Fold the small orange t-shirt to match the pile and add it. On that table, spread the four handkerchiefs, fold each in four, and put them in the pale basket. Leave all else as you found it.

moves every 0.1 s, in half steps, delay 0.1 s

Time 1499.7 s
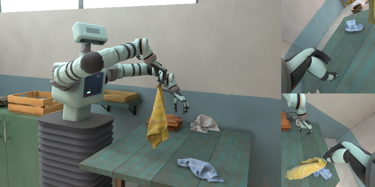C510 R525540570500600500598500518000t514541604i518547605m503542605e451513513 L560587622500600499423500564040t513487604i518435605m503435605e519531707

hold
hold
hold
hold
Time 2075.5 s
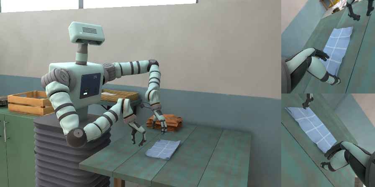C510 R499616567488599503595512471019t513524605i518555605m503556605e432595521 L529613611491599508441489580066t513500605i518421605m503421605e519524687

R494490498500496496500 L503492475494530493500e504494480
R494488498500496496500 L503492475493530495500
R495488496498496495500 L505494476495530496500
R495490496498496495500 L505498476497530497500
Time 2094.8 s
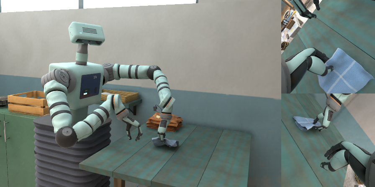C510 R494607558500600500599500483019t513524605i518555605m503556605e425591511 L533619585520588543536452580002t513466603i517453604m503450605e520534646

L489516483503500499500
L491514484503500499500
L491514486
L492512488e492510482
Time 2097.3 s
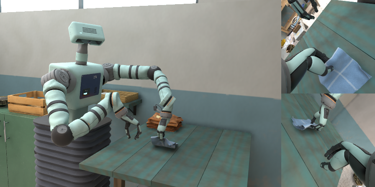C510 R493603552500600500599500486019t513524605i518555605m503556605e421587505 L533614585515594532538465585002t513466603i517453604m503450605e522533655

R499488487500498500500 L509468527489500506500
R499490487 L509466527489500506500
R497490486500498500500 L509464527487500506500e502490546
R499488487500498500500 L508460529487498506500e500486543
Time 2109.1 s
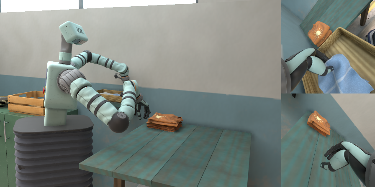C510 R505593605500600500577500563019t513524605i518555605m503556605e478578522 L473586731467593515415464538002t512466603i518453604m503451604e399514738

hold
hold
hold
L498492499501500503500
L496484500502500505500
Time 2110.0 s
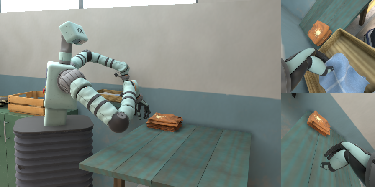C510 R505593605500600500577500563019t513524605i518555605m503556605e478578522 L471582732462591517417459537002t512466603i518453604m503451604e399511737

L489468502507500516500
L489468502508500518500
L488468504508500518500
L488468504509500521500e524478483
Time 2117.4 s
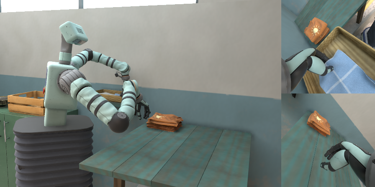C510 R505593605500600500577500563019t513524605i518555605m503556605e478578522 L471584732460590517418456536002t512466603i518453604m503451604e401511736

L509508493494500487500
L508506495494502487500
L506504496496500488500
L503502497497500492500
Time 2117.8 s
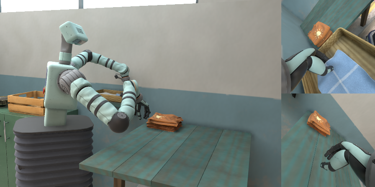C510 R505593605500600500577500563019t513524605i518555605m503556605e478578522 L474587731469594514414466538002t512466603i518453604m503451604e399513737

L501500496498500495500
hold
hold
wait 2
L498496499499500497500
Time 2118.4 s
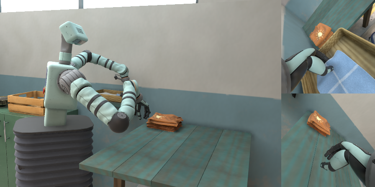C510 R505593605500600500577500563019t513524605i518555605m503556605e478578522 L474587731471595513413468538002t512466603i518453604m503451604e399513737

L498494499497500492500t501498500i500501500m500501500
L496494499495500490500t501505501i500497501m500497501
L496494500495500490500t500510501i500493501m500495500
L496492500495500490500t500511501i500493501m500495500
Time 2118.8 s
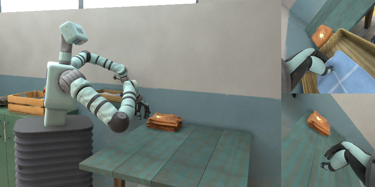C510 R505593605500600500577500563019t513524605i518555605m503556605e478578522 L474587731477597510412475539008t513470604i518450605m503448605e396514738

L496494499497500492500t500507501
L498496499498500495500
Li500499500
hold
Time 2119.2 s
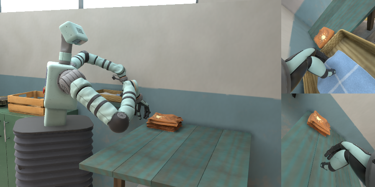C510 R505593605500600500577500563019t513524605i518555605m503556605e478578522 L474586731481598508411480540019t513477605i518445605m503445605e393514739

hold
L499494497501500498500
L500490496500500496500
L501486496497500492500
L503484497495500492500
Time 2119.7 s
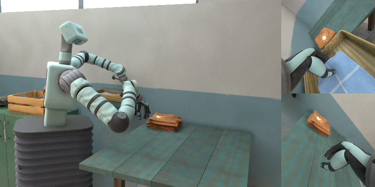C510 R505593605500600500577500563019t513524605i518555605m503556605e478578522 L475585730484599507410483540020t513477605i518445605m503445605e392514739

L504484495496500494500
L505486493
L507484494501500498500
L509484493
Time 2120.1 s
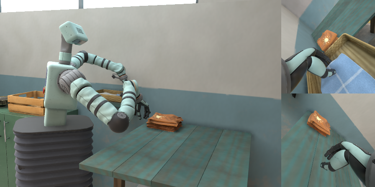C510 R505593605500600500577500563019t513524605i518555605m503556605e478578522 L476582730487599506409486540020t513477605i518445605m503445605e392514739

L509482493
L508480495
L508478495
L509474493
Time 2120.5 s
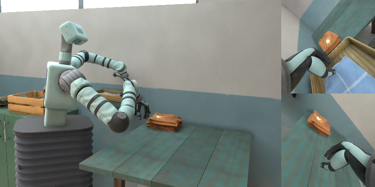C510 R505593605500600500577500563019t513524605i518555605m503556605e478578522 L479579729488599506409486540020t513477605i518445605m503445605e393513738

L507472494
L501472496
L499468497
L496466499e502484494
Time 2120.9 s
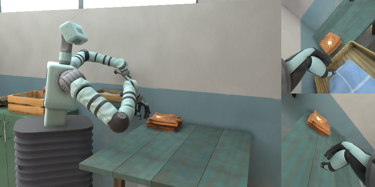C510 R505593605500600500577500563019t513524605i518555605m503556605e478578522 L480573728488599506409486540020t513477605i518445605m503445605e394512738

L494464498
L493464497
L492470499
L494476500
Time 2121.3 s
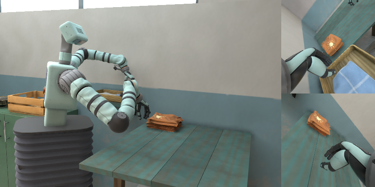C510 R505593605500600500577500563019t513524605i518555605m503556605e478578522 L479566728488599506409486540020t513477605i518445605m503445605e392509737

L496486499
L496494499
hold
hold
L495504502
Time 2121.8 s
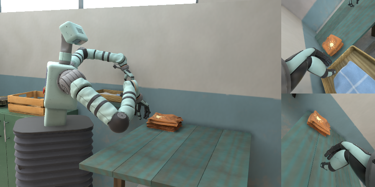C510 R505593605500600500577500563019t513524605i518555605m503556605e478578522 L478564728488599506409486540020t513477605i518445605m503445605e391508737

L493514506499500497500
L489522511498500495500
L486526514497500492500
L487528512497500492500
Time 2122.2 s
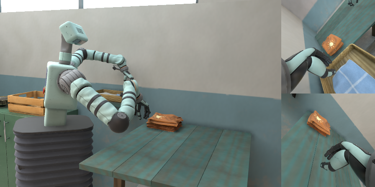C510 R505593605500600500577500563019t513524605i518555605m503556605e478578522 L477569730490599505409489540020t513477605i518445605m503445605e388511738

L487528512498500495500
L488524508498500495500
L491522507497500492500
L493520506
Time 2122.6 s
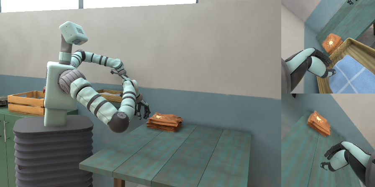C510 R505593605500600500577500563019t513524605i518555605m503556605e478578522 L475575733495600502409495541020t513477605i518445605m503445605e385514739

L495520502500500496500
L496518500500500496500
L496516500499500497500
L496514500499500497500
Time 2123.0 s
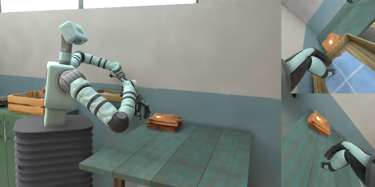C510 R505593605500600500577500563019t513524605i518555605m503556605e478578522 L474580734499600501409498541020t513477605i518445605m503445605e385515740

L496514500499500497500
L498512499
L499510497
L499510497
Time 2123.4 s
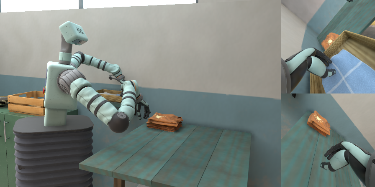C510 R505593605500600500577500563019t513524605i518555605m503556605e478578522 L474584734500600500409500541020t513477605i518445605m503445605e385517740

L499510497
L498510499
L498508499
L499504497
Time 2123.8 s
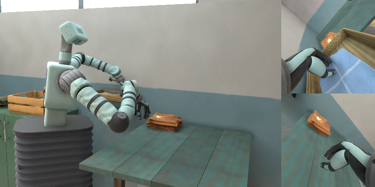C510 R505593605500600500577500563019t513524605i518555605m503556605e478578522 L474587734500600500409500541020t513477605i518445605m503445605e386518740

L499502497
hold
hold
hold
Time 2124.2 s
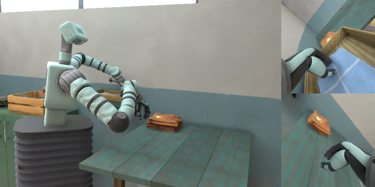C510 R505593605500600500577500563019t513524605i518555605m503556605e478578522 L474588734500600500409500541020t513477605i518445605m503445605e386518740

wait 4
L499492497
L499490497
L499484497
L499480497
L497476497
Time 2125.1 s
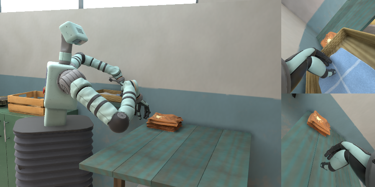C510 R505593605500600500577500563019t513524605i518555605m503556605e478578522 L474586734500600500409500540020t513477605i518445605m503445605e385517740

L497474497
L500472496
L502470494501500503500e506486496
L504468491502500505500
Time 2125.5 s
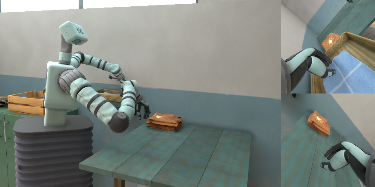C510 R505593605500600500577500563019t513524605i518555605m503556605e478578522 L474580734500600500409499541020t513477605i518445605m503445605e385515740

L504466489502500505500
L505464487502500505500
L507460483504500506500
L507456481503500508500
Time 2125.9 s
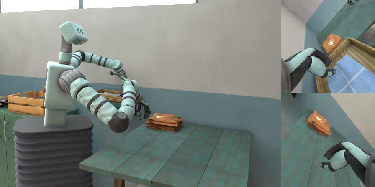C510 R505593605500600500577500563019t513524605i518555605m503556605e478578522 L476573731495600502409495540020t513477605i518445605m503445605e386512739

L507456481502500507500
L508464484
L505472487501500503500
L500482494
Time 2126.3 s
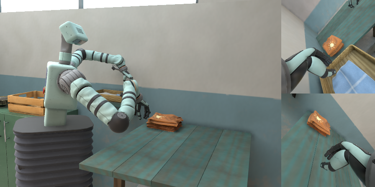C510 R505593605500600500577500563019t513524605i518555605m503556605e478578522 L477565728491600504409491540020t513477605i518445605m503445605e389510738

hold
hold
hold
hold
L509488488
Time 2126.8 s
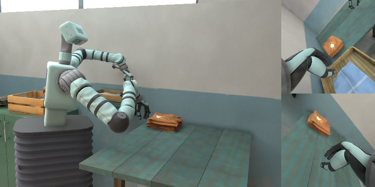C510 R505593605500600500577500563019t513524605i518555605m503556605e478578522 L478564728491599504409490540020t513477605i518445605m503445605e389510738

L518478475
L528470462
L533462453501502498500e536478486
L534458447
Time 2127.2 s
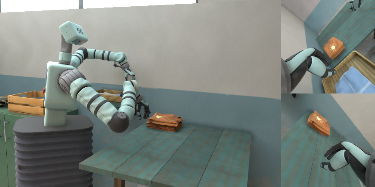C510 R505593605500600500577500563019t513524605i518555605m503556605e478578522 L483559722491599504409490540020t513477605i518445605m503445605e395506736

L533458444499500497500
L530458445
L528458444498500495500
L526460444498500495500
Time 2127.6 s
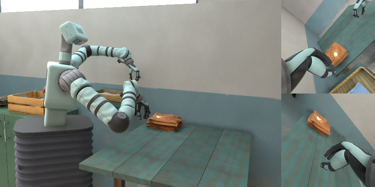C510 R505593605500600500577500563019t513524605i518555605m503556605e478578522 L490551710492600504409491541020t513477605i518445605m503445605e402502732

L523462442498500495500
L521462440498500495500e528476477
L520462437498500495500
L518462436498500493500
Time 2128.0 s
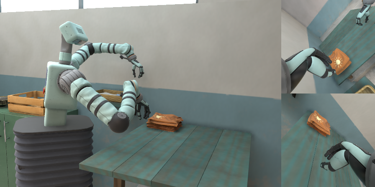C510 R505593605500600500577500563019t513524605i518555605m503556605e478578522 L496543697496600502409495541020t513477605i518445605m503445605e408497727

L516464437496500494500
L511470449
L506480464499500497500
L501490481
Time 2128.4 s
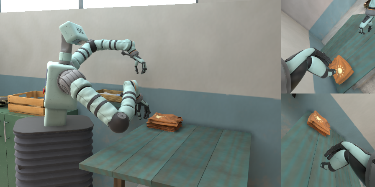C510 R505593605500600500577500563019t513524605i518555605m503556605e478578522 L500536685499600500409499541020t513477605i518445605m503445605e412493723

L498494495499500497500
hold
hold
hold
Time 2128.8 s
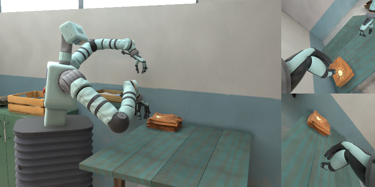C510 R505593605500600500577500563019t513524605i518555605m503556605e478578522 L500535683500600500409500541020t513477605i518445605m503445605e412493723

hold
L497498501
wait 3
B500499498
B499496490
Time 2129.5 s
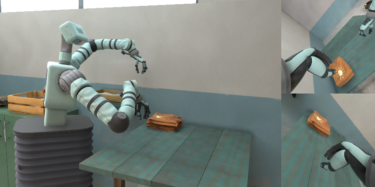C510 R505593604500600500578500563019t513524605i518555605m503556605e478578522 L500535683500600500409500541020t513477605i518445605m503445605e412493723

B497493478
B495489466
B494485456
B493482447
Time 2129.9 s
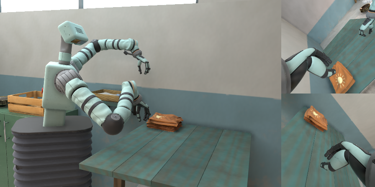C510 R504593588500600499583500555019t513524605i518555605m503556605e469578508 L507536667500600500413500550020t513477605i518445605m503445605e423493715

B492479439
B491477433
B490476429
B489475426
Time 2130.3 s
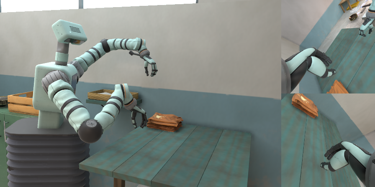C510 R498593553500600500593500537019t513524605i518555605m503556605e446578483 L517536630500600500425500566020t513477605i518445605m503445605e444493694

B489475424
B489475425
B490476428
B491478433
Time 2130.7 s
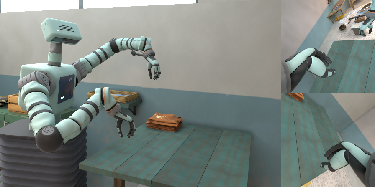C510 R481593517500600500599500515019t513524605i518555605m503556605e415578460 L517535587500600500442500582020t513477605i518445605m503445605e461493667

B491479439
B492482447
B494485456
B496489467
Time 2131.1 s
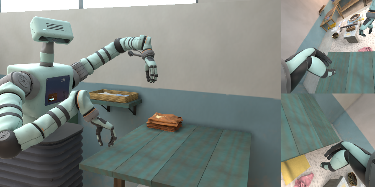C510 R464593494500600500600500498019t513524605i518555605m503556605e390578449 L511535557500600500457500590020t513477605i518445605m503445605e470493645

B497493478
B499497490
B500499498
B500499501
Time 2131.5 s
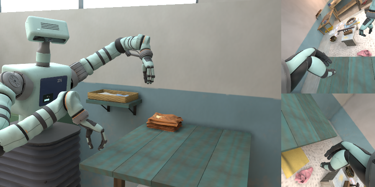C510 R460593489500600500600500494019t513524605i518555605m503556605e383578447 L509535550500600500461500592020t513477605i518445605m503445605e472494639

B500498501
B501497500
B501496500
B501495500
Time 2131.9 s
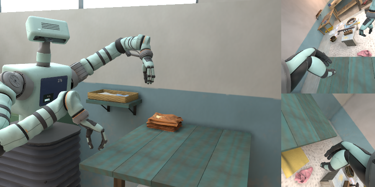C510 R459593488500600500600500494019t513524605i518555605m503556605e383578446 L509535549500600500461500592020t513477605i518445605m503445605e471493638

B501494500
B501494500
B501493500
B502492500
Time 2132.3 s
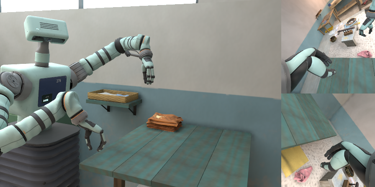C510 R459593485500600500600500494019t513524605i518555605m503556605e382578443 L508535546500600500461500592020t513477605i518445605m503445605e471493635

B502492501
B502491500
B502490500
B502490500
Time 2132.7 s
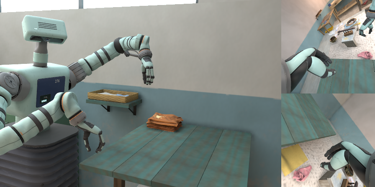C510 R458593481500600500600500494019t513524605i518555605m503556605e382578439 L508536542500600500460500592020t513477605i518445605m503445605e470494631

B501490500
B501490500
B502490500
B502490500
